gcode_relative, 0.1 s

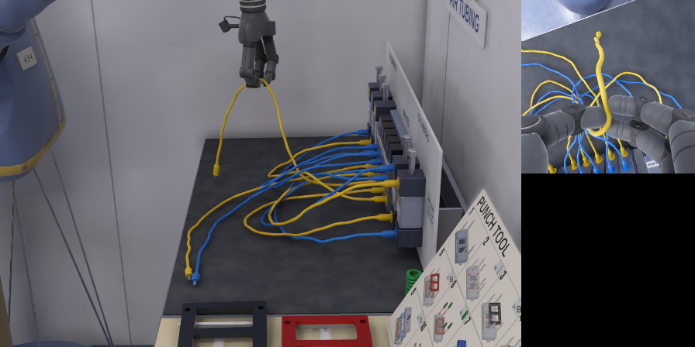R 680 10 259, 4 -1 -100, 35 94 1, 0, tips 0 -12 158, 15 9 160, -15 9 161. Base. Camera 774 -1792 821, -5 91 -40, 100 4 -3

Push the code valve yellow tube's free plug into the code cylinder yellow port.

G4 P0
